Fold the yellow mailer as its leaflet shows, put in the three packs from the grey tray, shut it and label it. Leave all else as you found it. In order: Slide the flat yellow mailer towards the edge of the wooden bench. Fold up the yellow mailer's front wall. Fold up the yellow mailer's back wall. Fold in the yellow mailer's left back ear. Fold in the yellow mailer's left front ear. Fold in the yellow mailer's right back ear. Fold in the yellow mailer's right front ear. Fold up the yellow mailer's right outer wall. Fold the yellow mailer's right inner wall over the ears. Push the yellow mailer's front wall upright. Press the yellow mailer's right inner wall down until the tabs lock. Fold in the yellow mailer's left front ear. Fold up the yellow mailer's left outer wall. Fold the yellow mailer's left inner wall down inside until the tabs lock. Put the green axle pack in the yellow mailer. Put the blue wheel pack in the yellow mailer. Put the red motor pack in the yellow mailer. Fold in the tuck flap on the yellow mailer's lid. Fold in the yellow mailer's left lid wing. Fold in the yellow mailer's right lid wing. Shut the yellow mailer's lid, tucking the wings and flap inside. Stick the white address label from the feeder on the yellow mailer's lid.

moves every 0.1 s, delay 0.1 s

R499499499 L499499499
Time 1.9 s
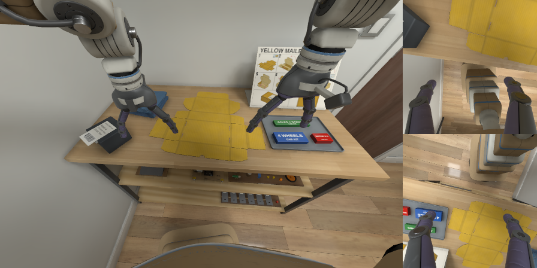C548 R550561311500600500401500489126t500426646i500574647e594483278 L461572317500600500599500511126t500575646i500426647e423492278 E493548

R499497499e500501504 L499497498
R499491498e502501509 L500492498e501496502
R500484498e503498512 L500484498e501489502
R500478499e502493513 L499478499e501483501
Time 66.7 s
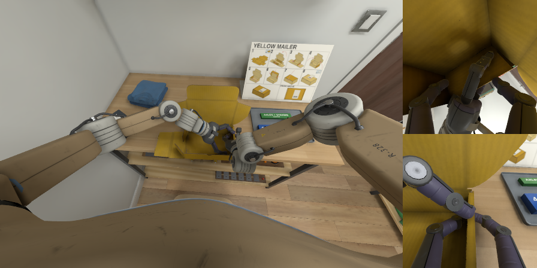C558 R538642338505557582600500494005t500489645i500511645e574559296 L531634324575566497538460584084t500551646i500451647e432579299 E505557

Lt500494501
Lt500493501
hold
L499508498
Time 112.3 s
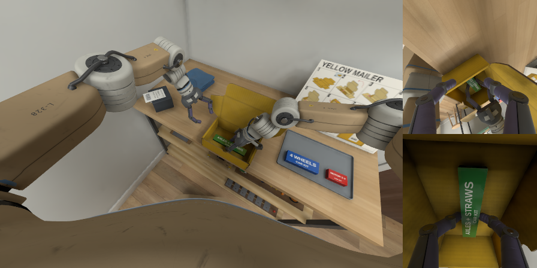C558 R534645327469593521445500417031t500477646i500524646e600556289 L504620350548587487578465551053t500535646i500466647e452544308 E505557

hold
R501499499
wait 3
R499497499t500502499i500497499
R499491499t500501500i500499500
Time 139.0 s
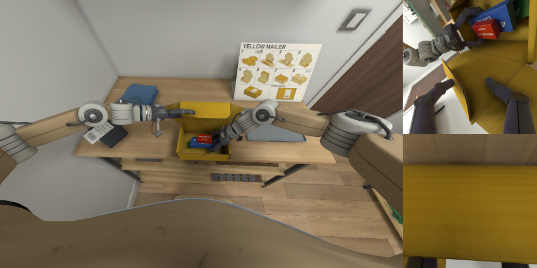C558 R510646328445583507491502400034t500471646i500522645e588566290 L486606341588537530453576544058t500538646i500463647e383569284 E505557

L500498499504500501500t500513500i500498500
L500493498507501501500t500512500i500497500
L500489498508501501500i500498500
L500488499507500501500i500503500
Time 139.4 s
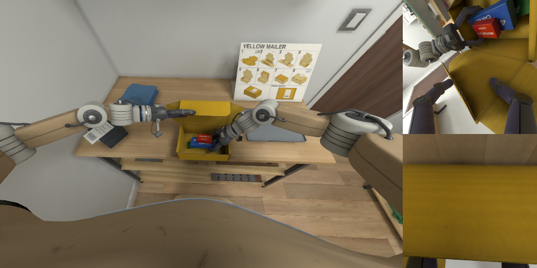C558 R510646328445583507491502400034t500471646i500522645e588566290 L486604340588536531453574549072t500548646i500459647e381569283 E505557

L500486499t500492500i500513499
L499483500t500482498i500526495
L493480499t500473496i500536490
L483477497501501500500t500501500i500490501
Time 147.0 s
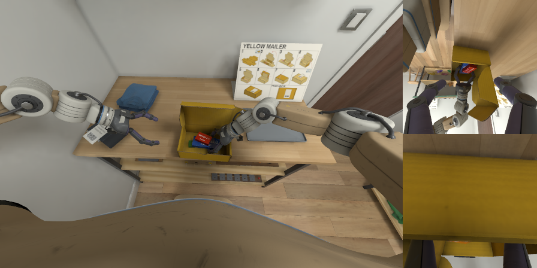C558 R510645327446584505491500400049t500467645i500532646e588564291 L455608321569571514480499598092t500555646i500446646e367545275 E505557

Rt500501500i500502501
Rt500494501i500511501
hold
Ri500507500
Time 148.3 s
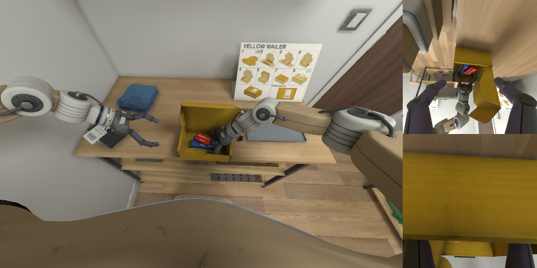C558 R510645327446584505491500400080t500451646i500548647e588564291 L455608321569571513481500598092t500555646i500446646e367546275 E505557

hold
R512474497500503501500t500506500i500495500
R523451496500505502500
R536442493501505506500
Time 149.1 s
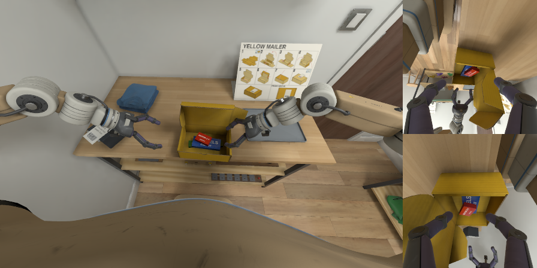C558 R534619324436576512482501402050t500464645i500531645e618554277 L461611317561578514476501597092t500555646i500446646e371547282 E505557

R566489502502504510500t500493501 L543517483496490517500
R558497514504504511500 L545514489496490515500
R548502530507505513500 L548512495496491514500
R530508547510505513500 L548512500495491512500e582492542
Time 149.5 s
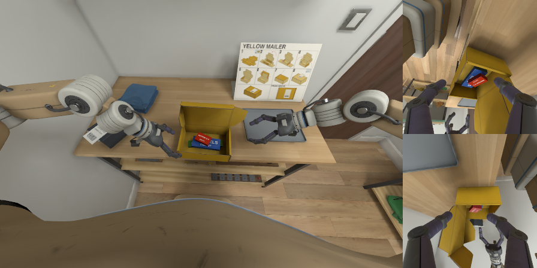C558 R557617330426564521476503403067t500458646i500541646e628554265 L479618313541590516463500593092t500555646i500446646e397550303 E505557

R513511557511505513500 L546511505495492511500e579485530
R494510560510504510500 L538512516497494508500e560489517
R481507556507504507500 L530515526499497504500
R466502537505502503500 L519524530
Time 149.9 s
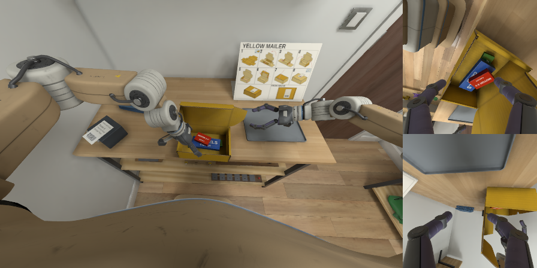C558 R558621354418548532469511405067t500458646i500542646e614560277 L494624319529595515455500589092t500555646i500446646e422547311 E505557

R459500513 L510532527
R468498494 L504539518
R481498486 L501542510
R493498488500501500500 L499535503
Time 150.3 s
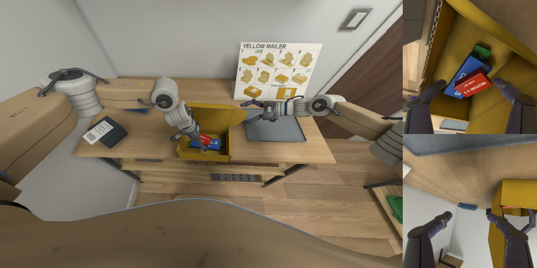C558 R547621355419548533469513406067t500458646i500542646e612563278 L498640328529595514455500590092t500555646i500446646e428555309 E505557

R496498494 L498522500
L498513499
L499510499
hold
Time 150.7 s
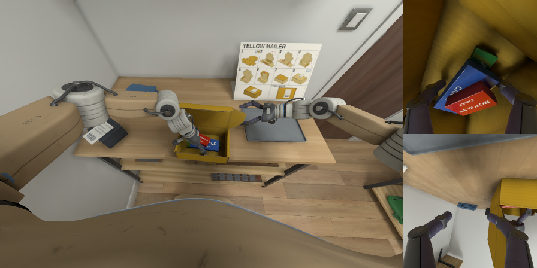C558 R546621354419547534468513406067t500458646i500541646e613564277 L498646328530594515456500590093t500555646i500445646e428559308 E505557

Ri500501500 L499507498i500501501
hold
Li500501502
hold
Lt500499501
R498499499
R498499500i500502501
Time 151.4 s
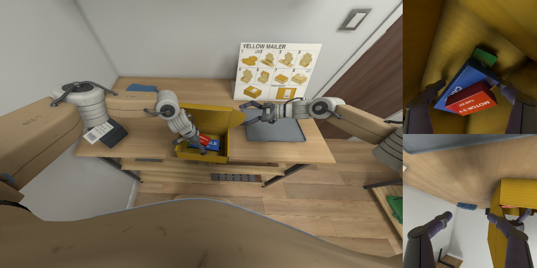C558 R546621354419547534468513406067t500458646i500541646e612564278 L498646329530594514456500590093t500555646i500445646e428559309 E505557

Li500502502
hold
hold
R496500488499502500500t500505500i500496499 Lt500499500
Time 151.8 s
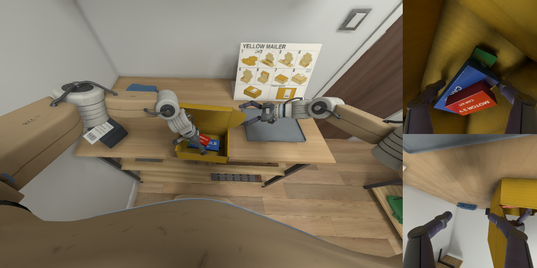C558 R546621355419547534469513406069t500458646i500543647e612564278 L498646329530594514456500590093t500555646i500445646e428559309 E505557

R494501477498503500500
R492501473t500505500i500496499 L499508498
R490500476500501500500t500505500i500495500
R487496479500501500500t500505500i500495500
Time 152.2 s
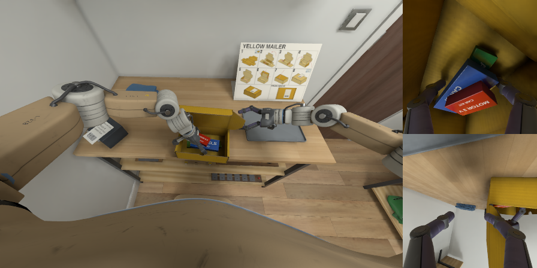C558 R543622346420548535466511407054t500463646i500534646e618566271 L498646329530594514456501590093t500555646i500445647e427559309 E505557

R484490480500502500500t500505500i500496500 Li500503501
R480482484500500501500t500505500i500496500
R478477489499498501500t500505500i500496501
R478475495497495501500t500505500i500497501e496488513 Li500503502
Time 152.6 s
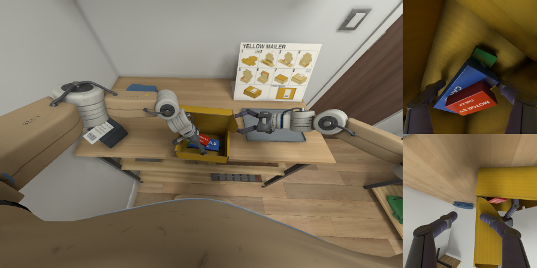C558 R536617340420548535465511407037t500469646i500523645e620566269 L498646329530594514456501590093t500555646i500445646e427559309 E505557

R479475500496492501500t500505500i500498501
R480477503496491501500t500505500i500499502
R483480503496492501500t500505500i500498502
R486483503496494501500t500505500i500497501
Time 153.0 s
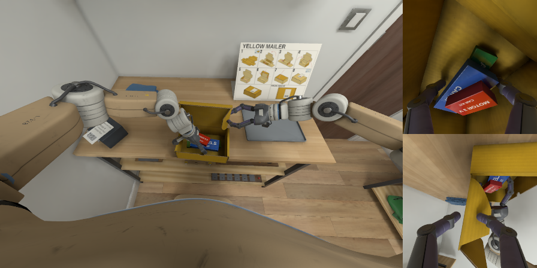C558 R529608340416549524475505403028t500476646i500520646e617561276 L498646329530594514456501590093t500555646i500445647e427559309 E505557

R489486503497495500500t500505500i500495500
R491491503498497500500t500506498i500491497 Lt500499501
R493495502 Li500504501
R495498501i500492497
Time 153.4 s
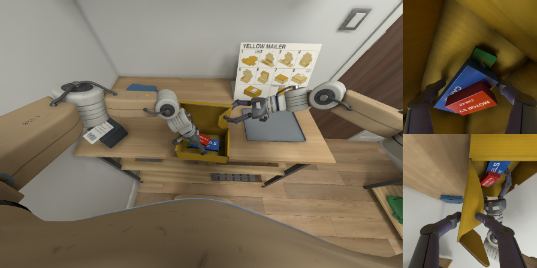C558 R526605341415549518480502402020t500480645i500516646e613559280 L498645329530594514456501590093t500555646i500445647e428559309 E505557

R495498501t500506498i500490497
R495499501t500507499i500490497
R496499502t500507498i500490497
Rt500507498i500490496
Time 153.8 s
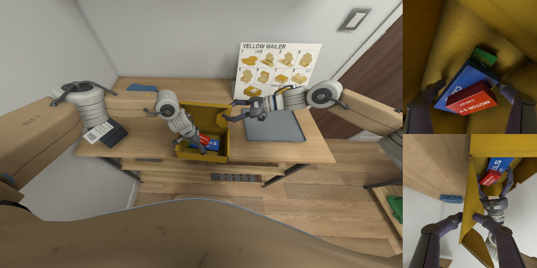C558 R524605342415549518480502402010t500484644i500511645e612559281 L498646329530594515456500590093t500555646i500445646e428559309 E505557

R498499501t500508498i500489496
Rt500508498i500489496
Rt500508498i500488495
Rt500508498i500487495 Li500505502
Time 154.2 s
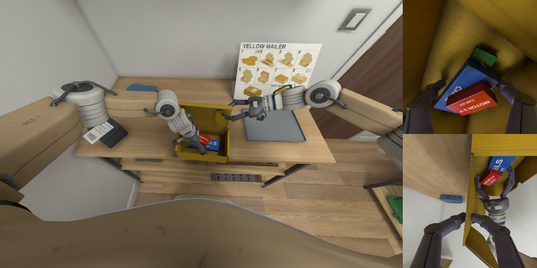C558 R524605342415549518480502402002t500489644i500508644e612559281 L498646329530594515456500590093t500555646i500445646e428559309 E505557

Rt500509497i500485494
Rt500510496i500484493 Lt500498500
Rt500511495i500482491
Rt500512495 L499507498t500493500i500508501
L498500498500501501500t500488500i500513500
R499500499 L498489497501503501500i500512500
L498467493t500490500i500511500
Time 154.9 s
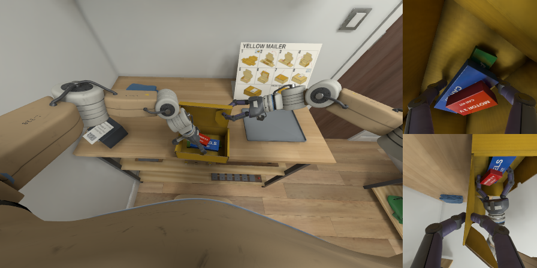C558 R524605342415549518480502402002t500489644i500507645e612559280 L498644328529595513457500591075t500546646i500454647e427558308 E505557

R499501498t500513494i500480489 L496448486i500496500
Rt500516492i500475486 L490446472500500500500t500497500
Rt500517492 L480457463t500496500
Rt500518491i500473484 L464467465501503496500t500496500
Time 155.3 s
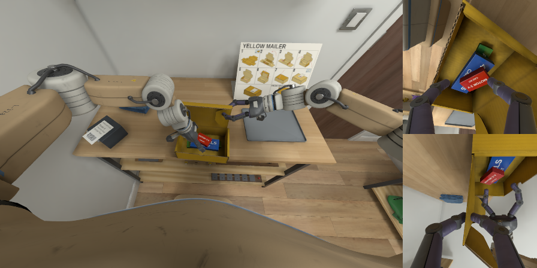C558 R524605342415549518480502402001t500489644i500507645e612559280 L494625319530594515458499591073t500541646i500451647e421549311 E505557

Ri500473484 L450477475502506492500t500495500
Rt500519490i500471483 L438481486503509488500t500495499i500509500
Rt500520489i500470482 L436482497504512485500t500481496i500531496
Rt500521489i500470481 L441480512505515481500t500499500i500509500
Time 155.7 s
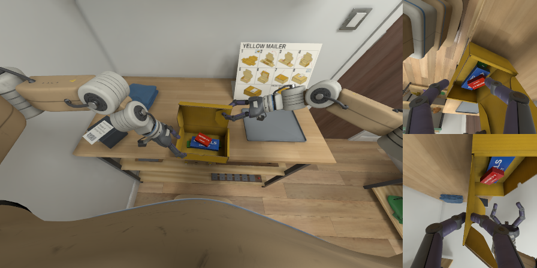C558 R524605342415549518480502402001t500489644i500507645e612559280 L472617313545588515468501595056t500532645i500460647e388548298 E505557

Rt500522488i500469480 L449477527506516479500t500497500i500507499
Ri500468479 L463478543507514478500t500509502i500496501
Rt500523487i500467478 L480484553509511478500
L497494559510507480500e510510510
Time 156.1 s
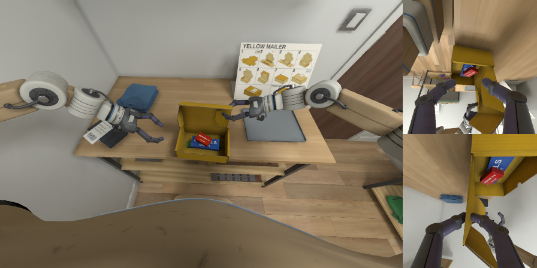C558 R524605342415549519480502402001t500489644i500507645e612559281 L458609329572569511487498599051t500534646i500466646e371548282 E505557

Rt500524486i500465476 L510500558510504482500e522515522
Rt500525485i500464475 L523502551509502485500e529518526
L530502539508501488500
Rt500526484i500463473 L523501521505500493500
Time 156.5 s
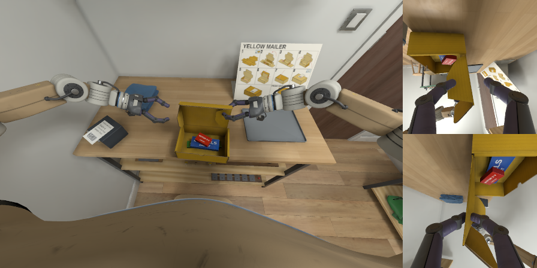C558 R524605342415549518480502402000t500490644i500507645e612559280 L465609350585550514491488599053t500535646i500466646e381554291 E505557

L511499508502499497500
Rt500527483i500461471
hold
L503498496t500495500i500505500
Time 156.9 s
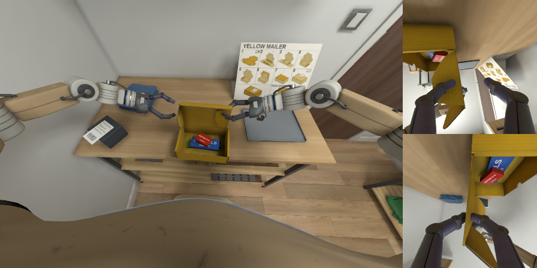C558 R524605342415549518480502402000t500490644i500507644e612559280 L468609353587548515490487599053t500535646i500466646e383555292 E505557

R500501498500500500500 L510489488
L518481480t500495500i500505500
L522485482499503500500t500495500i500505500
L521494489497507500500t500495500i500505500
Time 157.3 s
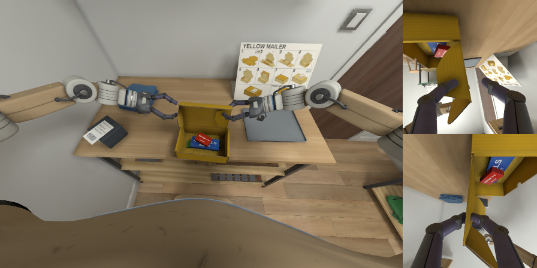C558 R524605342415549518480502402000t500490644i500507644e612559281 L474604347587548514491487599042t500530646i500471646e382555291 E505557

L519499495495509500500t500495500i500504500
L516500497495508500500t500495500i500504500
L513500498496507501500t500495500i500504500
L511499498497506501500t500495500i500504500
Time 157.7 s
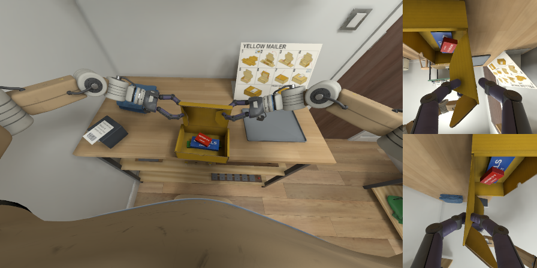C558 R524605342415549518480502402000t500490644i500507644e612559280 L480605345587549501502494600030t500523646i500476646e389554297 E505557

L510499499498504500500t500495500i500498500
L508499499499502500500t500495500
L506499499t500495500
L505499499t500499500i500500501
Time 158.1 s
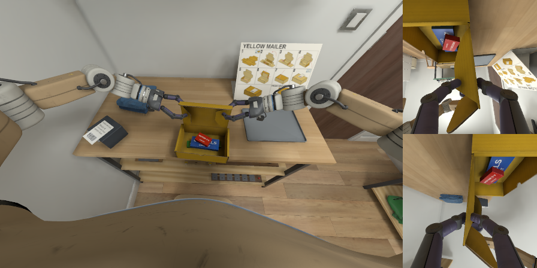C558 R524605342415549518480502402000t500490644i500507644e612559280 L483605345587549497506496600027t500518646i500475646e393553300 E505557

L504499499t500495498i500511498
L504499499t500494497i500513497
L503499500t500493497i500513496
L503499500t500492497i500510497
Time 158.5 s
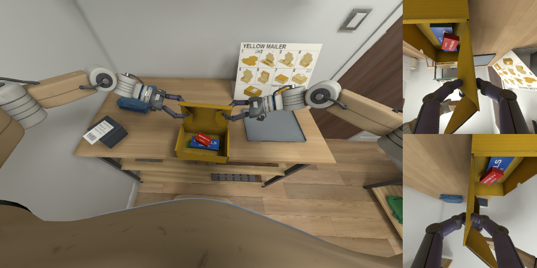C558 R524605342415549518480502402000t500490644i500507644e612559280 L485605346587549497506496600016t500515645i500482645e394553300 E505557

Lt500492498i500508498
Lt500492498i500508498
Lt500492498i500510497
L500498498t500492497i500511496
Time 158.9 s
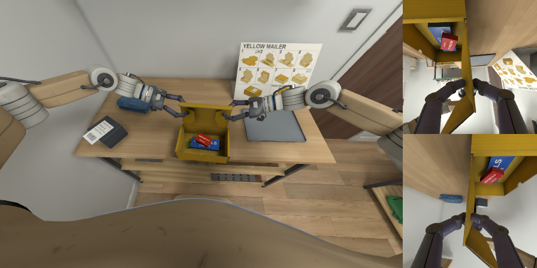C558 R524605341415549518480502402000t500490644i500507645e612559280 L485605346587549497506496600007t500509644i500486644e394554301 E505557

R500501497503500499500 L500499496503500500500t500491497i500512496
R500501494506500499500 L499499493506500499500t500491496i500512495
R499502489510501498500 L499499488510500499500t500490496i500513495
R499503486513501498500 L498500485513500498500t500489495i500514494
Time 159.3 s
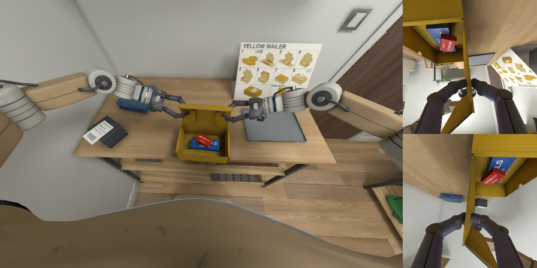C558 R524605339415548522481510402000t500490644i500507644e615560278 L485605344588548501506488599002t500508644i500489644e391555298 E505557

R498504483517500498500 L498502482516500498500t500488495i500515494
R498505483518500498500 L497504482518500498500t500487494i500517492
R498505486516500498500 L497504484516499498500t500486494i500518492
R497505490513500498500 L497504487513499498500t500485493i500519491
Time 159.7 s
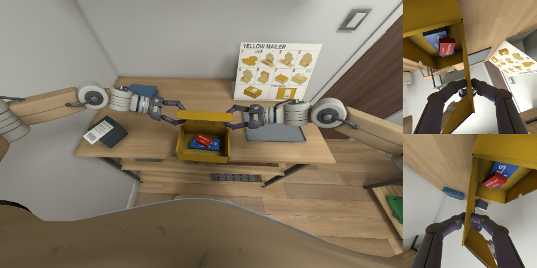C558 R523606334416544532482532407000t500490644i500507644e619564271 L484606338589544512505465594002t500508644i500489644e383558291 E505557

R497506492512500498500 L497505489511499498500t500484492i500520490
R497506492512499498500 L497506489512499499500t500483491i500522489
R497508491515499498500 L496508486514498499500
R496510490518498498500 L496511485517497499500t500481490i500524487
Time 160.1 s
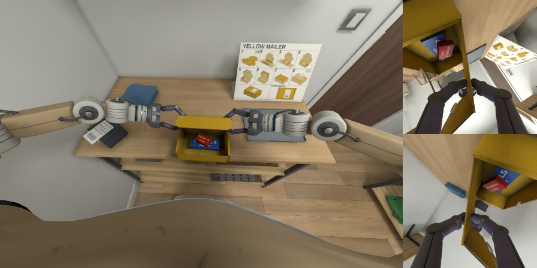C558 R522608331417540538485549414000t500490644i500507644e621567267 L483608334590539521502449586001t500507644i500489644e378561285 E505557

R496511491519497498500 L496513485518497498500
R497511493517497499500 L496512486518497499500t500480489i500526486
R497510494515498499500 L497512488516497499500
R498508493513499500500 L498510490513497499500t500479488i500528484
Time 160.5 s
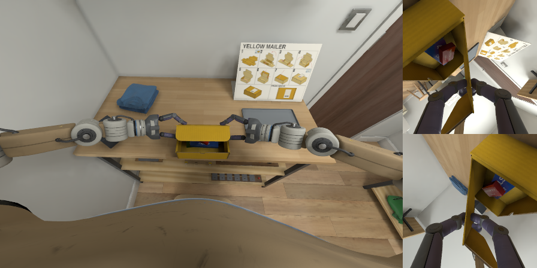C558 R521612328416533543490568428000t500490644i500507644e621572263 L482612329589531533498430571001t500507644i500489644e376566278 E505557

R498506494510500500500 L498508493509498500500
R499503496507500500500 L499506495506499500500t500477486i500530482
R499501497 L499504497504500500500
Lt500476486i500532481
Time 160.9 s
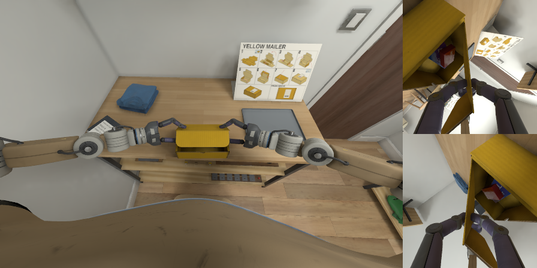C558 R521614327415528545491576435000t500490644i500507645e621574261 L481614327589526537496423564001t500507644i500490644e375569276 E505557

Lt500475485i500532480
Lt500475484i500533479
Rt500521488i500469480 Lt500480489i500527485
Rt500508497i500488495 Lt500493497i500510496
R500498499t500499500i500501500 L498501499t500501500i500499500
R503498499t500497500i500503500 L496501499t500503500i500497500
R506499499t500495500i500505500 L493501500t500504500i500495500
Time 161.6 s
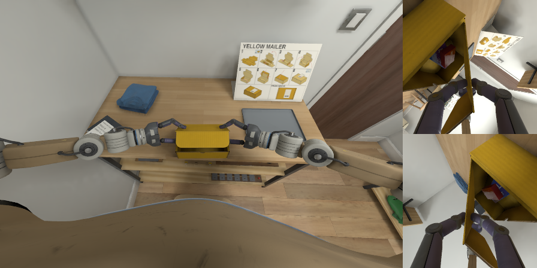C558 R521614326415528545490576435005t500487645i500509645e621574260 L481614327589526537496423564007t500511645i500488645e375569275 E505557

R512499499t500482500i500521500 L488500500t500520500i500481501
R517498499t500475500i500527500 L483499499t500533498i500466500
R522497499t500475500i500526500 L478497499t500535497i500463499
R525497498t500482499i500511501 L475496499t500522498i500483500
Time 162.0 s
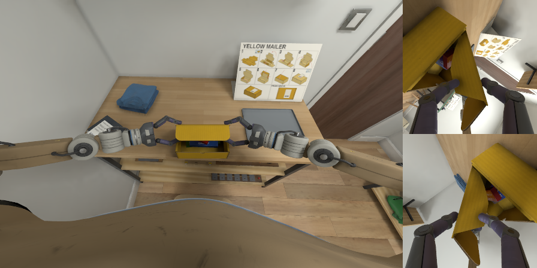C558 R528614326416528546490576435054t500462645i500533646e624572257 L474614327589527537496423564066t500542645i500459646e372566272 E505557

R527496498i500501501 L474496500t500503501i500499501e489485493
R526494496t500503501i500496501 L474496503497499500500t500493502i500507501
R518487484t500511501 L483497519485497498500
R509478472500500499500t500512501 L492499535472494496500
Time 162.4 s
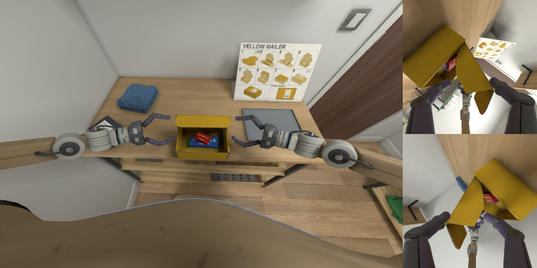C558 R537611324416528546490576435058t500459646i500534647e630567252 L465613330588529537494429570069t500543646i500458646e369561271 E505557

R501466478501499497500 L498500538465492495500
R495457491501498496500 L499501531462491495500
R491454503501498495500 L498502522463491496500
R491455506500498494500e502478516 L498502519462491496500
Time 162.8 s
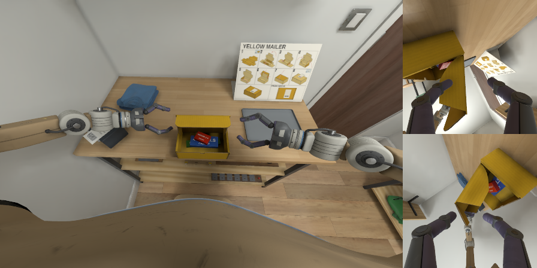C558 R536596319417532545495577436050t500466646i500533647e634558250 L464615344587540529481473594067t500542646i500459646e374561280 E505557

R494471504 L499502517463491496500
R498488501 L501502517463491496500
L507503514463491496500
L515505511462491496500
